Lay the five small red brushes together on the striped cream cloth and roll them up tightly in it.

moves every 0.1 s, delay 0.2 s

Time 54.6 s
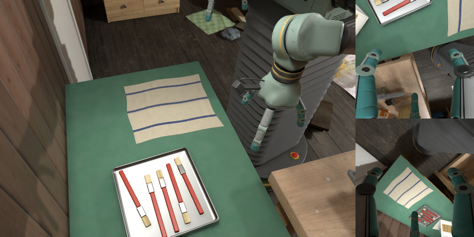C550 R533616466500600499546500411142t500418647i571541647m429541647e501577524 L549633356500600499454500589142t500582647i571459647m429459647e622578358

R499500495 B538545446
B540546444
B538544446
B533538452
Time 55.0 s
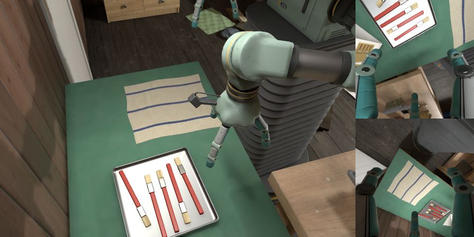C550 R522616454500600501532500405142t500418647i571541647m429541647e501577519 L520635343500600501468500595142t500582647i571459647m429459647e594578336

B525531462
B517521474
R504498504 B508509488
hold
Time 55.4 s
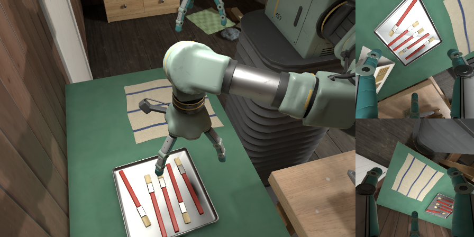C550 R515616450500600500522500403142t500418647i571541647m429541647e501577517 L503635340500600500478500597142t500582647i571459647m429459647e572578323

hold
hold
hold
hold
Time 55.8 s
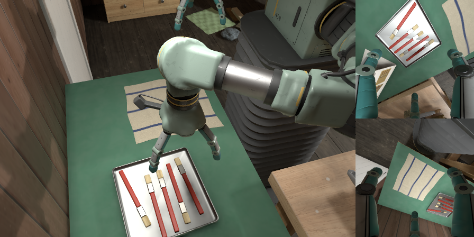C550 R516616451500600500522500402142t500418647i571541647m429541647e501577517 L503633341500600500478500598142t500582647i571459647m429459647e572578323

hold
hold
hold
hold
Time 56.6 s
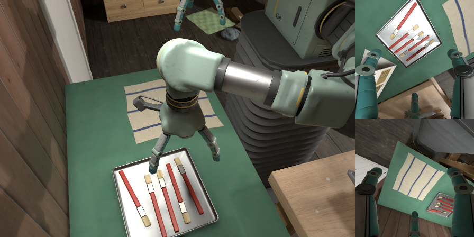C550 R515616450500600500522500402142t500418647i571541647m429541647e501577516 L503634340500600500478500597142t500582647i571459647m429459647e572578323

hold
hold
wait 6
L502502502500494500500t500499501i498501501m502501501
L502508502500488500500t500490503i487507504m513507504
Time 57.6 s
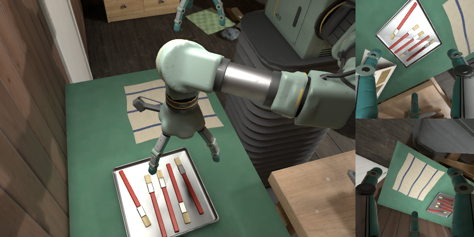C550 R515616450500600500522500402142t500418647i571541647m429541647e501577516 L503634340500600500478500598142t500582647i571459647m429459647e571578323

L503516502500477500500t500497500i497502500m503502500
L503523502500469500500t500491502i489507503m511507503
L504528503500463500500t500479503i473516503m527516503
L504530503500460500500t500498501i497502501m503502501
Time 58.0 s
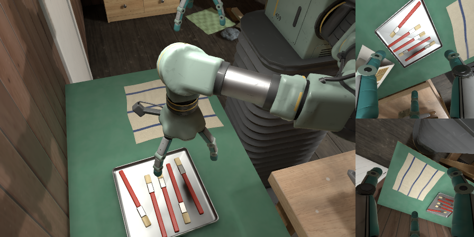C550 R515616450500600500522500402142t500418647i571541647m429541647e501577516 L503639340500600500456500590133t500576648i564463649m436463649e572581322

L505530503500458500500t500509497i511493496m489493496
L505531503500457500500
L505531503499457500500
L504531503499457501500
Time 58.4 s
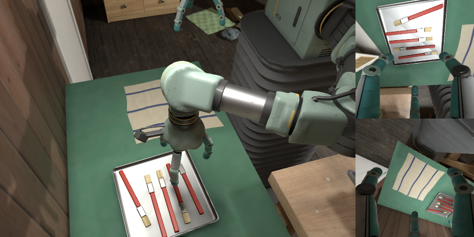C550 R515616450500600500522500402142t500418647i571541647m429541647e501577516 L504649341500600500423500564126t500574649i560465649m440465649e572589320

L504531503500458501500
L504531503500458501500i501500500
L504530502500459500500
L504528503500461500500
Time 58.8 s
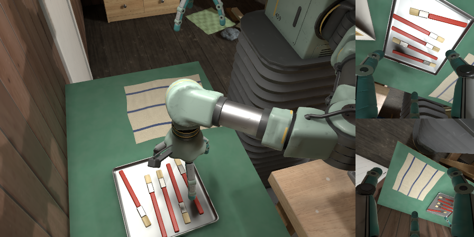C550 R515616450500600500522500402142t500418647i571541647m429541647e501577516 L505662342500600500401500512141t500579647i568461647m432461647e573597319

L504522502500468500500
L503516502500476500500
L502508502500486500500
hold
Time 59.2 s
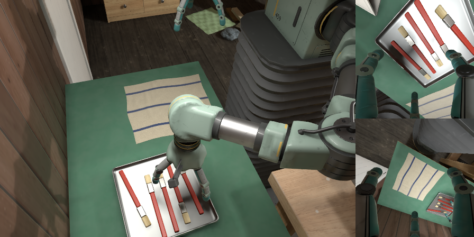C550 R515616450500600500522500402142t500418647i571541647m429541647e501577516 L506670342500600500403500474141t500579647i568461647m432461647e573603319

hold
hold
hold
hold
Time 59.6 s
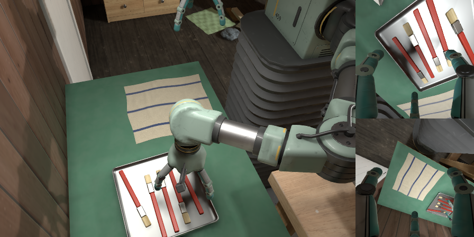C550 R515616450500600500522500402142t500418647i571541647m429541647e501577516 L507671342500600500406500466141t500579647i568461647m432461647e573603319

L501498502
L502497502
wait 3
L500506502t500496500i497501500m503502500
L499514503t500495501i495503502m505503502
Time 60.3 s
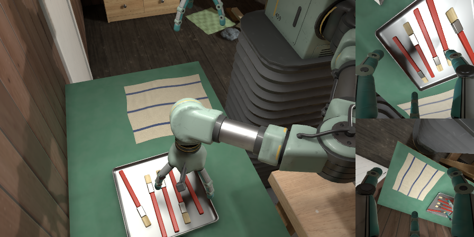C550 R515616450500600500522500402142t500418647i571541647m429541647e501577516 L507671342500600500406500466141t500579647i568461647m432461647e573603319

L498524504t500484503i480511504m520512504
L498527504t500498501i496502501m504503501
L499525503t500487502i482511502m519511502
L500519502t500506498i508495497m491495497
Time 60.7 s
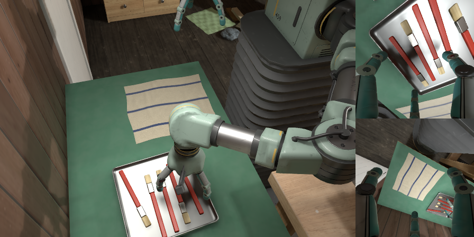C550 R515616450500600500522500402142t500418647i571541647m429541647e501577516 L506678343500600500406500466114t500568649i556468650m445468650e572607320

L501514501t500496500i493504500m506503500
L501511501t500509498i512493497m487493497
L501507502t500505498
hold
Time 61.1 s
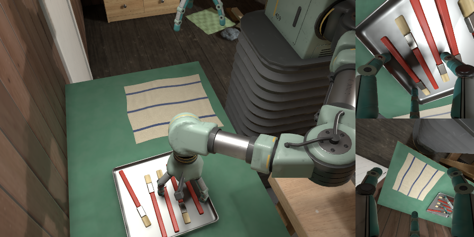C550 R515616450500600500522500402142t500418647i571541647m429541647e501577516 L506685343500600500406500466119t500570648i557467649m443467649e571610321

Li505497498
L501499501500501500500
hold
hold
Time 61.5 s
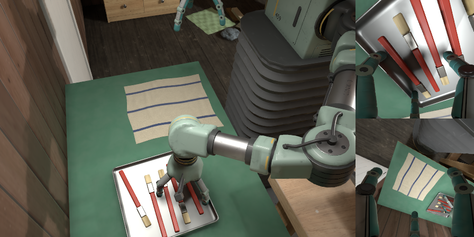C550 R515616450500600500522500402142t500418647i571541647m429541647e501577516 L506686343500600500406500467131t500573646i564463647m436464647e571611321

L501500501
L501501501i499501500
hold
hold
Lm500499500
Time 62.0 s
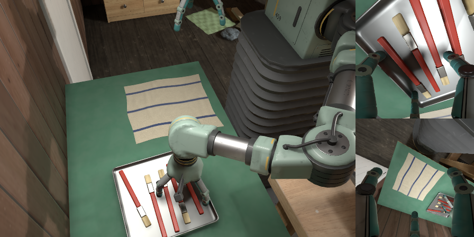C550 R515616450500600500522500402142t500418647i571541647m429541647e501577516 L506686343500600501406500467132t500574646i565463646m436464647e571611321

hold
Li499501501
Lt500496501i495503501m504501500
L501499501t500495501i494503501m504502500
L501498501t500495500
Li495503500m504503500
Li495503500m504503500
Lt500498500m504503500
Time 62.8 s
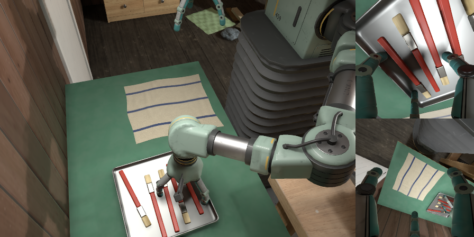C550 R515616450500600500522500402142t500418647i571541647m429541647e501577516 L506686343500600500406500467122t500569646i560465646m440465647e571611321

Lt500498500i495503500m505503500
Lt500497500i495503500m505502500
Lt500497500i495503500m505503500
Lt500496500i495503500m505503500
Li494503500m505503500
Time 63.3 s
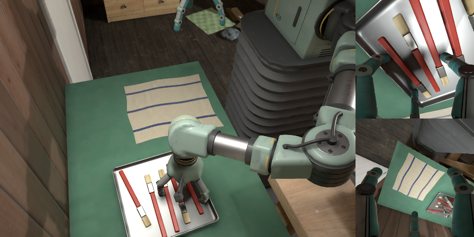C550 R515616450500600500522500402142t500418647i571541647m429541647e501577516 L506686343500600500406500467112t500566646i554468646m445468646e571611321

Lt500496500i494503500m505503500
Lt500496500i494504500m505503500
Lt500496500i494504501m505503501
Lt500496500i495503501m506503501
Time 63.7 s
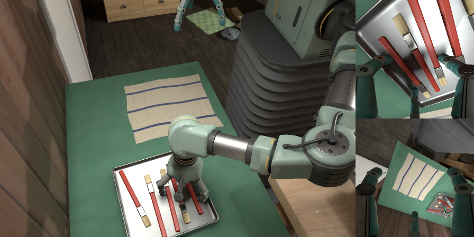C550 R515616450500600500522500402142t500418647i571541647m429541647e501577516 L506686343500600500406500467101t500561646i549471646m450471646e571611321

Lt500496500i495503500
Lt500496500i495503500m505502500
Lt500496500m504502500
L501500501499500501500t500496500i495503500m504503500
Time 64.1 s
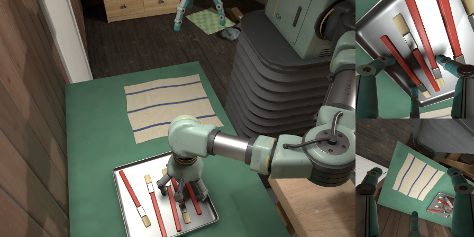C550 R515616450500600500522500402142t500418647i571541647m429541647e501577516 L506685343500600500406500467092t500557646i544474646m453473647e571611321

L501499501t500496500m504503500
L501499501499500503500t500496500i496503500m504503500
L501500501498500503500t500495500i496503498m504503500
L501501501498500504500t500495500i496502497m504503500
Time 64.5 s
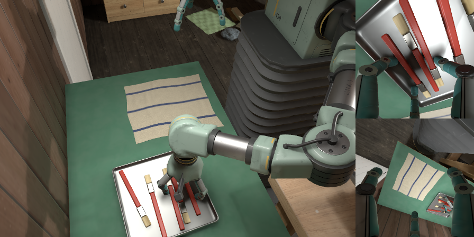C550 R515616450500600500522500402142t500418647i571541647m429541647e501577516 L506685343500600500406500467084t500552646i540477646m456475646e571611321

L501502500498500504500t500495500i494503494m504503500
L502504500498500504500t500495500i495502494m504503500
L502506500498499504500t500495499i496502494m504503500
L501508499t500495497i496502494m504503500
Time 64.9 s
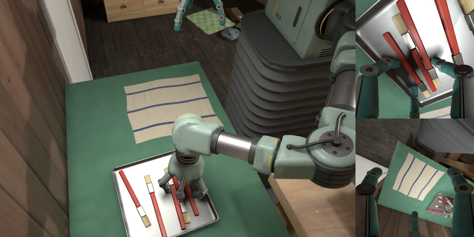C550 R515616450500600500522500402142t500418647i571541647m429541647e501577516 L506685344495600499406495467072t500546646i533481641m459475646e573611320

L501509499498500502500t500494494i496503494m505504498
L501510498t500495494i496503495m508506494
L501510498497500501500t500496494i496503497
L501509497t500496495i496502499m509506494
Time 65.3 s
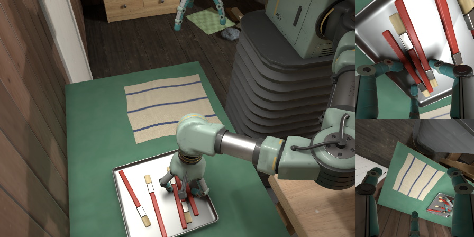C550 R515616451500600500522500402142t500418647i571541647m429541647e501577516 L506686344492600499406493467064t500540642i528483634m460475643e574612319

Lt500498500i499500500m508505494
Lt500501503i501500500m507505495
Lm506505496
Li501501500m505504498
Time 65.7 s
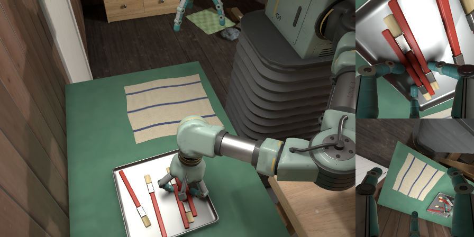C550 R515616450500600500522500402142t500418647i571541647m429541647e501577516 L505688343492600498406492467054t500539639i525484633m469481635e575613319

Lm505504499
hold
Lm504504500
Lm504504500
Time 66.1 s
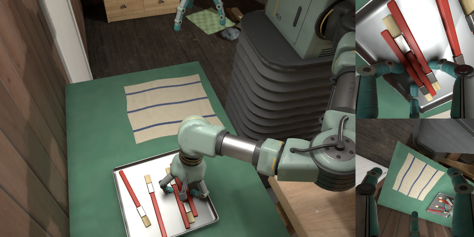C550 R515616450500600500522500402142t500418647i571541647m429541647e501577516 L505688343491600497406490468052t500540640i527484633m474484633e575613319

Lm505504499
Lm505504499
Lm505505499
Lt500497500i499501500m501503499
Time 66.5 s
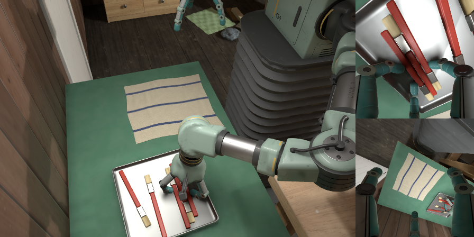C550 R515616450500600500522500402142t500418647i571541647m429541647e501577516 L506688343491600497406490468050t500540640i527484633m477485634e575613319

Lt500490494i496503498m503504497
Lt500487492i493504497m506506495
Lt500487493i493505497m508507495
hold
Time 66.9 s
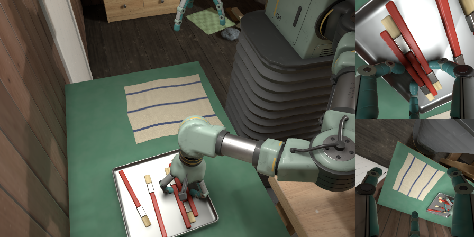C550 R515616450500600500522500402142t500418647i571541647m429541647e501577516 L506689343491600497406491467046t500539637i524484632m479484632e575613319

Li496506498m505508497
Lt500489496i497506498
Lm504508497
Li498506498m504509497
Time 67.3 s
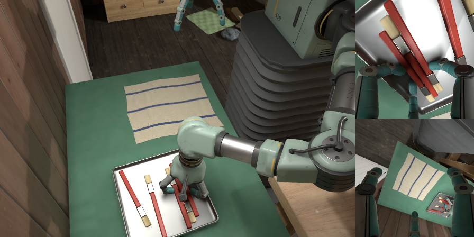C550 R515616450500600500522500402142t500418647i571541647m429541647e501577516 L506689343492600497406491467045t500539636i522484631m481484632e575613319

hold
Lt500489497m503509497
hold
hold
Li498507498
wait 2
Li498507497
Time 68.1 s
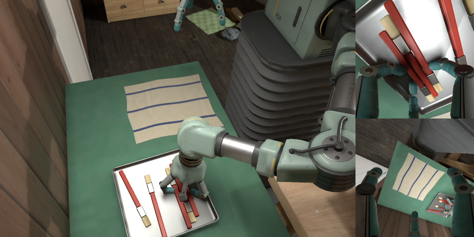C550 R515616450500600500522500402142t500418647i571541647m429541647e501577516 L506689343492600497406491467045t500539637i522485631m481485632e575613319

Lm502509496
Lt500488496i496504498m505507497
hold
hold
Li497505498
hold
hold
Lm504508496
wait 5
Li498506498
R501503505t500508500i493496500m507496500 L501495501
R501509510499501500500t500512500i490494500m510494500 L501490501
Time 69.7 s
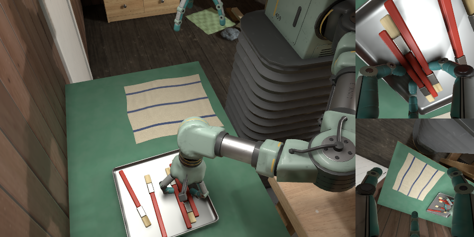C550 R515616450500600500522500402142t500418647i571541647m429541647e501577516 L506689343492600497406491467044t500539637i522484631m481484632e575613319

R500520519499502500500t500511500i490494500m510494500 L501481502i497505498m504507497
R499532528499503500500t500509499i491495499m509495499 L501472502
R499543536499504500500t500506500i491495500m509495500 L500468509
R499549540498504500500t500505500i491495500m509495500 L500471519
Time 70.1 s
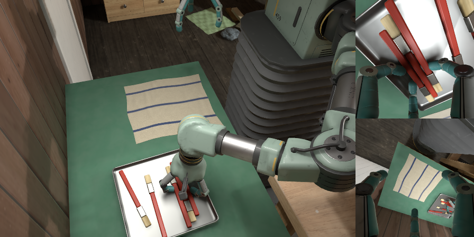C550 R515622455500600499520499402121t500431647i559534647m441534647e500582522 L506684343492600497406491467044t500539637i522484631m482484632e575611319

R499551543498505500500t500505500i490494500m510494500 L500480535500501500500
R499551543498505500500t500507500i490494500m510494500 L500489550
R499550542498505500500t500508500i490494500m510494500 L499495560500502500500
R499549541498504499500t500508500i490494500m510494500 L500498565
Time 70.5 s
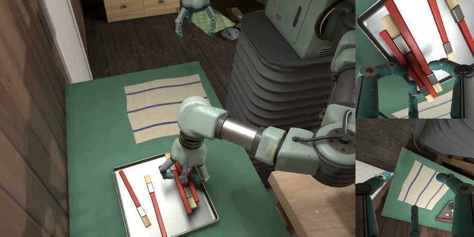C550 R514640469500600497515497401098t500439647i547527647m453527647e503596538 L506677353491600497406491468044t500539637i522484631m482484632e572608320

R500543536499504499500t500508500i490494500m510494500 L500499566500502500500
R500533528499503500500t500508500i490494500m510494500 L500499566
R501521518t500509500i489494500m511494500 L500499566500502500500
R501510509t500511500i495497500m505497500 L500499566
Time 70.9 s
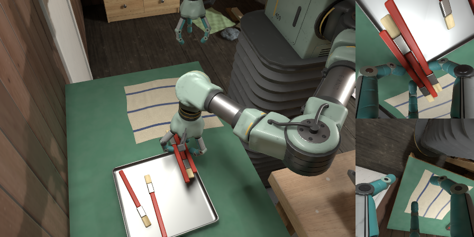C550 R514657482501600495510495401071t500450647i535520647m465520647e510607553 L505676378491600497405491470044t500539637i522484631m482484632e560610328

Rt500512500i495497500m505497500 L500499565
Rt500512500 L499499565501502500500
Rt500503499i494497498m506497498 L499499565
Rt500512496i482490493m518490493 L500499566500502500500
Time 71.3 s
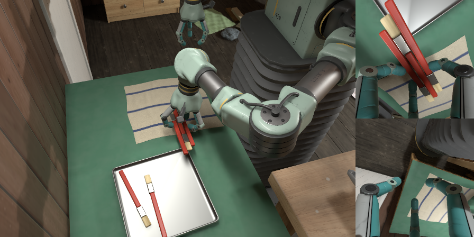C550 R514659484500600495510495401054t500462647i529517647m471517647e512609556 L505677398491600497405491471044t500539637i522484631m482484632e546612340

Rt500504499i496498499m504498499 L500499564
Rt500513497i488493495m512493495 L500501561500502500500
Rt500498502i509505503m491505503 L500507549
Ri509505503m491505503 L501517532
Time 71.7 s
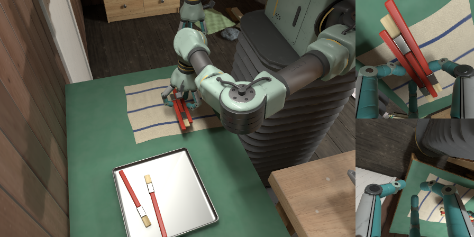C550 R514659484500600495509495401028t500473644i517510643m483510643e512609556 L504677423492600497404491474044t500539637i522484631m482484632e534614357

L501524516
L501525505m503508497
L501522501
L501516499
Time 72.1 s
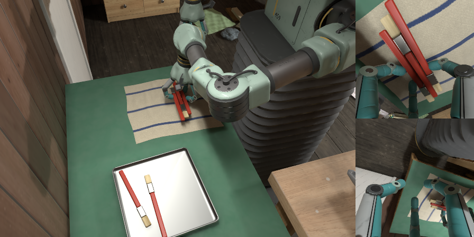C550 R514659484500600495510495401047t500468646i527516646m473516646e512609556 L504684429492600497404491474044t500539637i522484631m482484632e531619364

L502510500
hold
hold
hold
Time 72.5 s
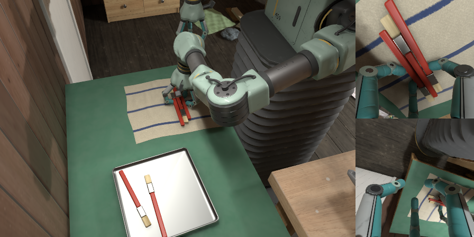C550 R514659484500600495509495401048t500468646i528516647m472516647e512609556 L505689429492600497404491474044t500539637i522484631m482484632e532622365

L501499499
hold
L501499498
R502498498 L501499497
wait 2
R502498499
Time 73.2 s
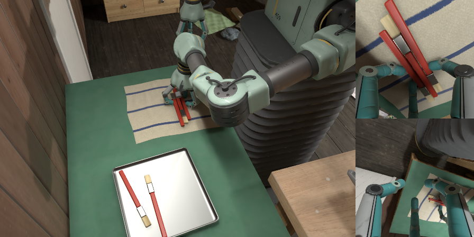C550 R514659484500600495509495401048t500468646i528516647m472516647e512609556 L504689429492600497404491474044t500539637i522484631m482484632e532622364

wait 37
Lm503509497
hold
Lt500492498i498503499m503505498
Lt500498500i500501500m501501500
L502497500t500501501i501500500m499499500
